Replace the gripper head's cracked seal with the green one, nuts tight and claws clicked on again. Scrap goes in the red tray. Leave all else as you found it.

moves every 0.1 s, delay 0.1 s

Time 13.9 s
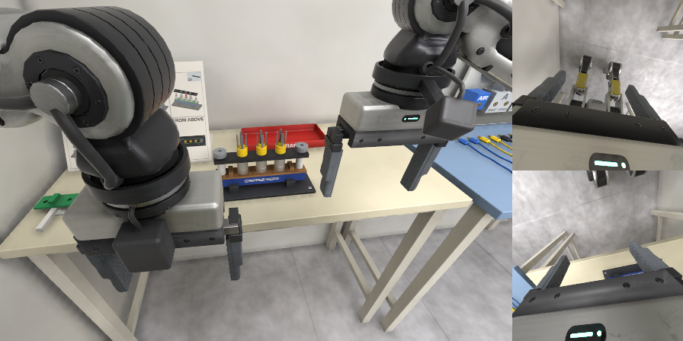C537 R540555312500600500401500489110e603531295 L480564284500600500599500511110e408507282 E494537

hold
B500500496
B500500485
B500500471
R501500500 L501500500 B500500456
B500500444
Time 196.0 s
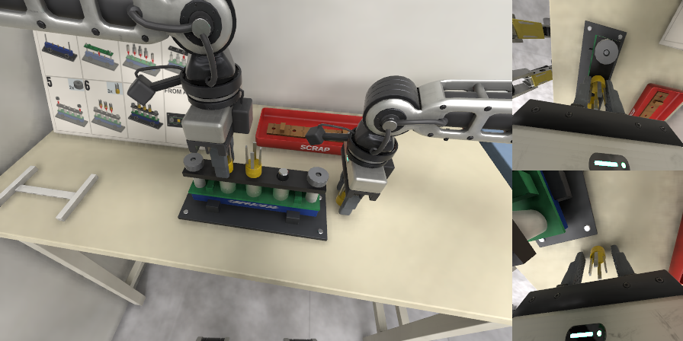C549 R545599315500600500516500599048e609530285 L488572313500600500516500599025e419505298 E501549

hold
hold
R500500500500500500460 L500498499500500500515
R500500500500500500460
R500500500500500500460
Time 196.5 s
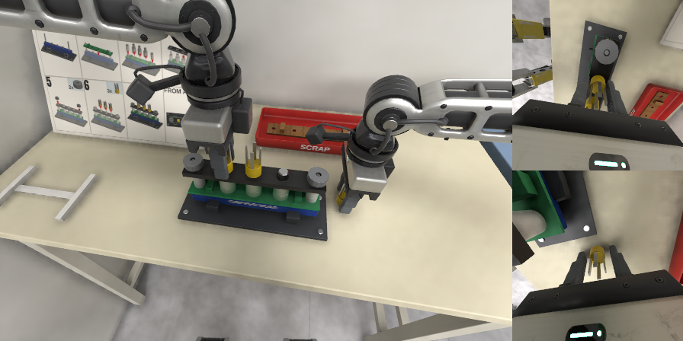C549 R545599315500600500516500599025e609530285 L488572313500600500516500599040e418505298 E501549

R500500500500500500490 L500500501
R500500500500500500490
R500500500500500500490
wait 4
R500486500 L500488500
R500471500 L500476500
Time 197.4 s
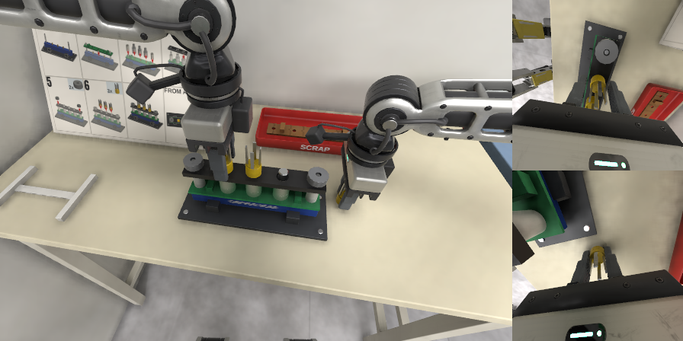C549 R545598315500600500516500599025e609529285 L488571313500600500516500599040e418504298 E501549

R500461500 L500467500
R500461499 L500468500
R500474500 L500479500
R500491500
hold
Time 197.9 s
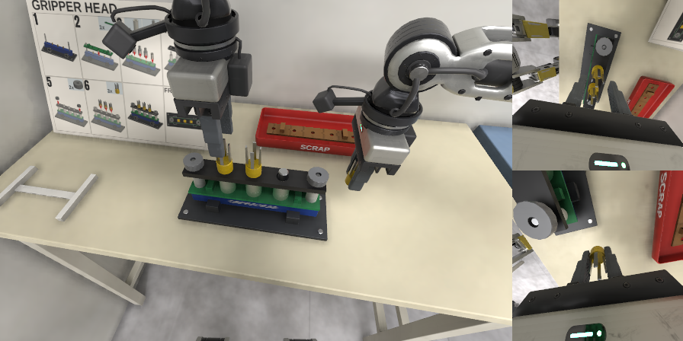C549 R545582315500600500516500599025e610523284 L488558313500600500516500599040e418499296 E501549

hold
R494491499 L490498498e491497495
R487481498 L478496496e480497489
R480470497 L465494495
R474465496 L458493493
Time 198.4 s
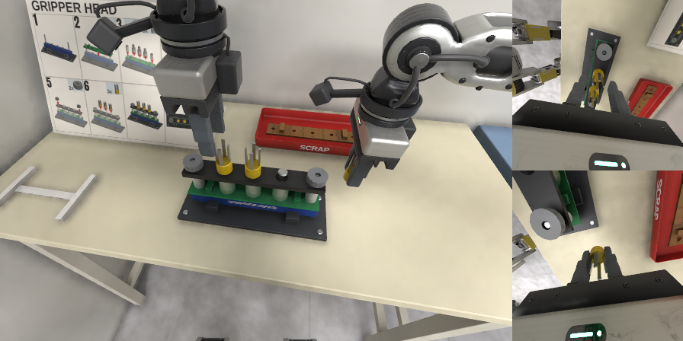C549 R541577315500600500516500599025e607520287 L482557312500600500516500599040e410499292 E501549

R466470494 L453492492
R459479493e469483520 L451492492
R455490493e464487521 L453493493
R456497493e464492519 L457493493
R464501494 L466494494
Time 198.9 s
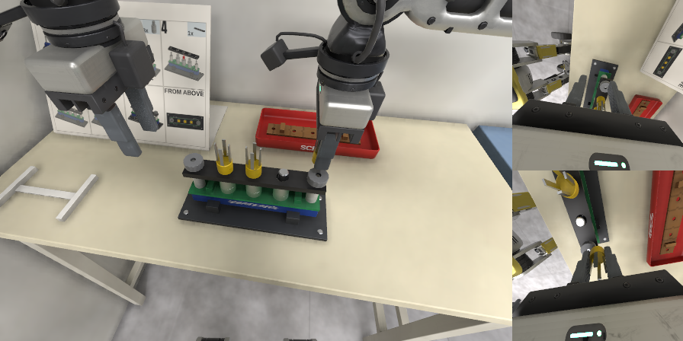C549 R519565311501600500516500599025e589513297 L456552308501600500516500599040e390504276 E501549

R474501496 L475495496
R486502498 L487498498
hold
hold
hold
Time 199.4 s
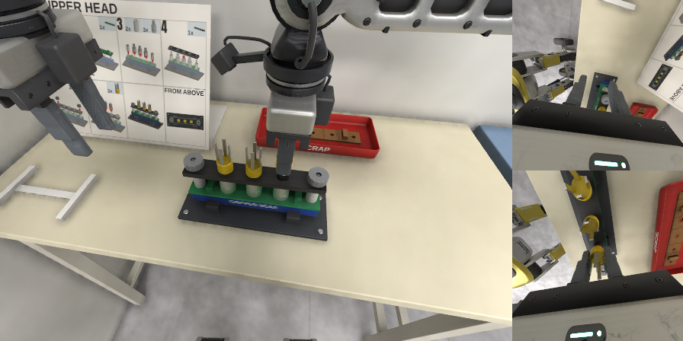C549 R512566310500600500516500599025e583512300 L449551307500600500516500599040e386506272 E501549

R501505500
R501510500
R501512500
R500510500
R500509500
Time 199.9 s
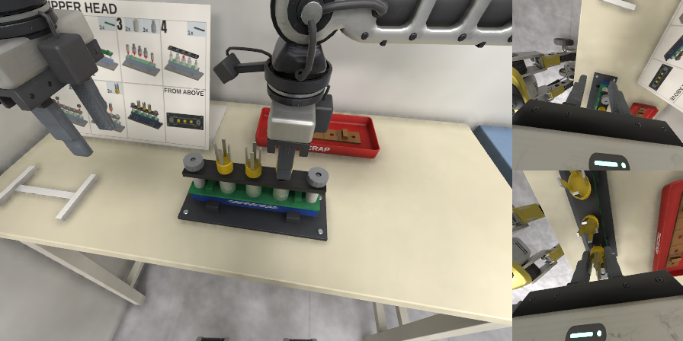C549 R512570310500600500516500599025e583514300 L449551307500600500516500599040e386506272 E501549

R500508500
R500507500
R500505500
hold
L500500501
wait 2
R500502500
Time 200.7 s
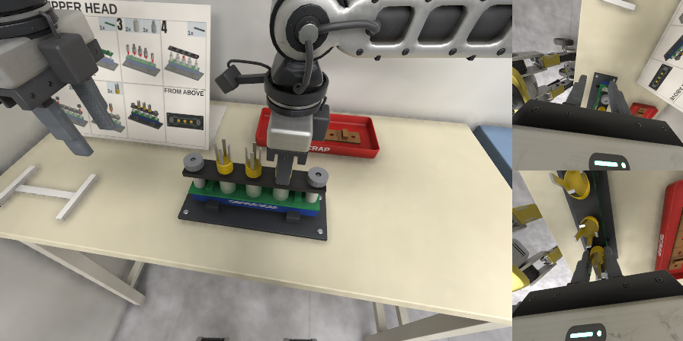C549 R512572310500600500516500599025e583515300 L449551307500600500516500599040e386506272 E501549

R500499500
R500498500
hold
hold
R500498500500500500515
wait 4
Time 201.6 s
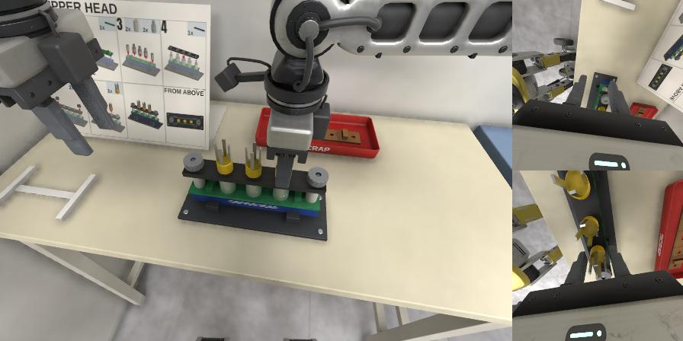C549 R512571310500600500516500599040e583515300 L449551307500600500516500599040e386506272 E501549

hold
R500490499
R500479499
R500469500
R502465500
R508470496
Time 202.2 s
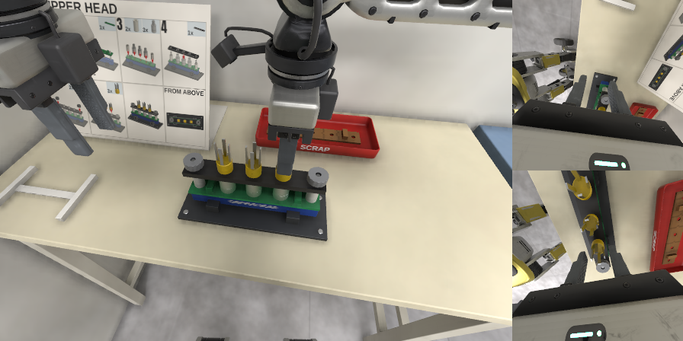C549 R512560310500600500516500599040e583510299 L449551307500600500516500599040e386506272 E501549

R517479492
R529488486
R539493481e539497478
R544496478
R545496478
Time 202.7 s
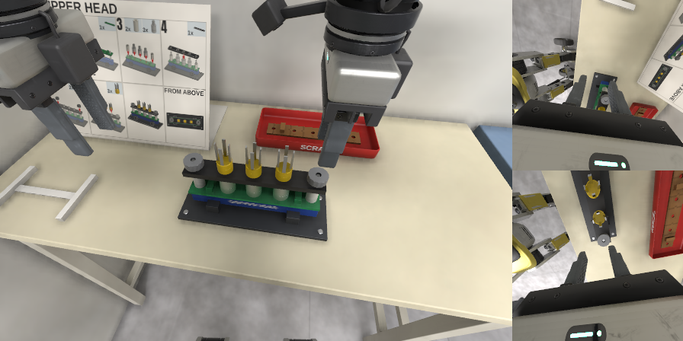C549 R531553301500600500516500599040e599508290 L449551307500600500516500599040e386506272 E501549

R542497479
R538497481
R531497485
R523498489
R512499494
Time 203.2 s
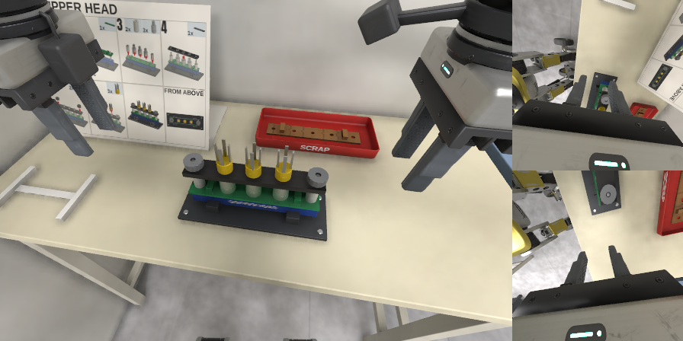C549 R547551293500600500516500599040e615512275 L449551307500600500516500599040e386506272 E501549

hold
hold
hold
hold
hold
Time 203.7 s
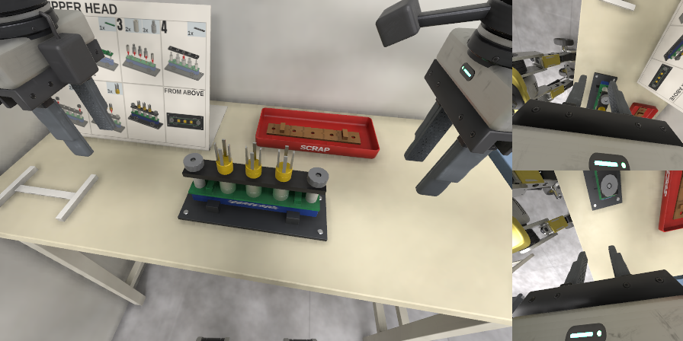C549 R548551292500600500516500599040e616512275 L449551307500600500516500599040e386506272 E501549

hold
hold
hold
hold
hold
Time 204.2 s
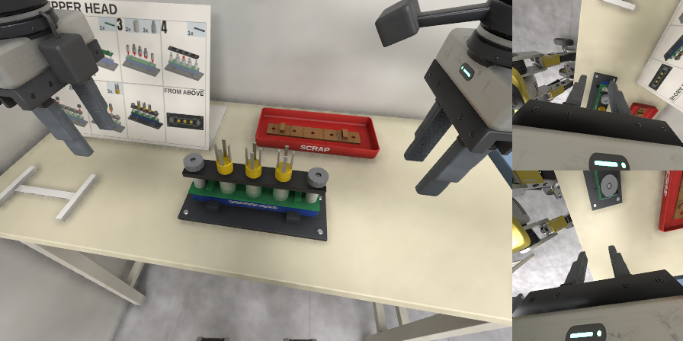C549 R548551292500600500516500599040e616512275 L449551307500600500516500599040e386506272 E501549

done
